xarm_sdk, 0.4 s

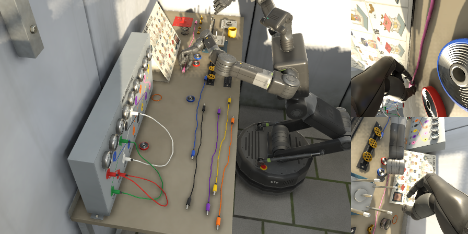R 492 -238 240, 51 -24 -82, 43 90 0, 8, tips 15 30 124, 15 63 125, 6 43 74, -10 40 66, -21 39 60. L 643 29 12, 4 76 -64, -100 0 -6, 3, tips 14 -33 124, 16 -59 125, 7 -44 71, -10 -41 63, -21 -40 56. Base. Camera 432 1582 1182, 12 -70 -71, -99 -17 0
right.set_servo_cartesian([491.7, -237.9, 240.1, -180.0, 34.7, 154.8])
right.set_gripper_position(74)
right.move_thumb(15.3, 29.9, 124.5)
right.move_index(15.4, 63.5, 125.0)
right.move_middle(6.0, 43.1, 73.8)
right.move_ring(-9.7, 40.1, 66.0)
right.move_little(-21.4, 39.0, 59.7)
left.set_servo_cartesian([643.5, 28.6, 12.2, -175.1, 49.7, -86.5])
left.set_gripper_position(27)
left.move_thumb(14.0, -33.4, 124.2)
left.move_index(15.7, -59.0, 125.4)
left.move_middle(6.6, -43.9, 70.7)
left.move_ring(-9.5, -40.7, 62.6)
left.move_little(-20.8, -39.5, 56.4)
base.move(0.0, 0.0, 0.0)

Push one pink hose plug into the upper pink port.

right.set_servo_cartesian([491.7, -238.1, 240.1, -180.0, 34.7, 154.8])
right.set_gripper_position(71)
right.move_thumb(15.7, 30.0, 124.7)
right.move_index(15.3, 63.1, 125.0)
right.move_middle(5.8, 43.3, 74.0)
right.move_ring(-9.8, 40.1, 66.1)
right.move_little(-20.7, 39.5, 59.0)
left.set_servo_cartesian([644.4, 40.9, 28.9, -175.0, 49.7, -86.4])
left.set_gripper_position(0)
left.move_thumb(16.1, -46.5, 120.1)
left.move_index(17.8, -45.9, 121.4)
left.move_middle(6.6, -44.0, 66.6)
left.move_ring(-9.5, -40.7, 58.5)
left.move_little(-20.8, -40.1, 53.4)
base.move(0.0, 0.2, 0.0)
